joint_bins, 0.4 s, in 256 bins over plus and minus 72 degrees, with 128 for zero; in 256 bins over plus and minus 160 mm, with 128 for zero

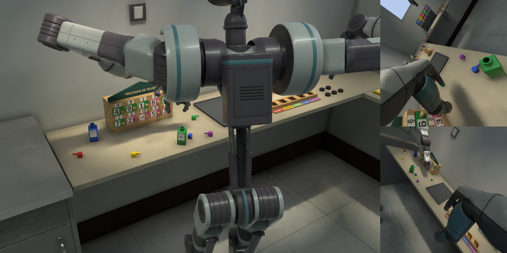R joints 87 116 -72 125 123 -56 -47, 385 -512 325, -1 0 -100, 67 74 0, 44, tips 21 13 153, 21 102 155, 9 54 93. L joints 118 54 -130 125 60 -21 -8, 548 117 104, 31 2 -95, -5 100 0, 37, tips 21 -19 154, 22 -97 155, 9 -54 93. Torso joints 509. Camera -1004 349 897, 85 -16 -49, -18 -98 2

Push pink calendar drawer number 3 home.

128 128 128 128 128 128 128 96 128 128 128 128 128 128 128 128 128 127 131 132 130 191 115 62 79 128 128 128 128 128 128 128 128 128 128
